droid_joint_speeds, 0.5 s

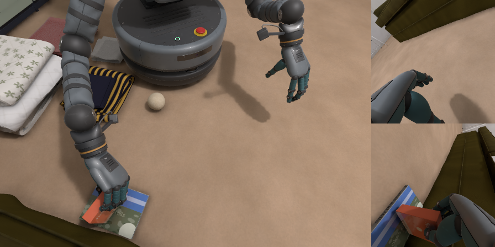R joints 15 39 -2 81 39 -47 -57, 528 -422 112, 34 -53 -77, 79 60 -7, 20, tips 16 27 124, 21 63 125, 4 62 125, -12 60 122, -28 59 109. L joints 14 29 -14 117 20 -86 24, 450 200 156, 0 0 -100, -100 0 0, 96, tips 15 12 123, 21 -106 124, 4 -106 125, -13 -107 122, -28 -104 102. Torso joints 25. Camera 682 -290 650, -43 24 -87, 45 89 3

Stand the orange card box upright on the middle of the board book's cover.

[-0.02, -0.03, -0.01, -0.03, -0.03, 0.07, -0.01, 0.94, 0.000, 0.000, 0.000, 0.000, 0.000, 0.000, 0.000, 0.000, 0.000, 0.000, 0.000, 0.000, 0.000, 0.000, 0.000, 0.00, 0.00, 0.00, 0.00, 0.00, 0.00, 0.00, 0.00, 0.000, 0.000, 0.000, 0.000, 0.000, 0.000, 0.000, 0.000, 0.000, 0.000, 0.000, 0.000, 0.000, 0.000, 0.000, 0.000]
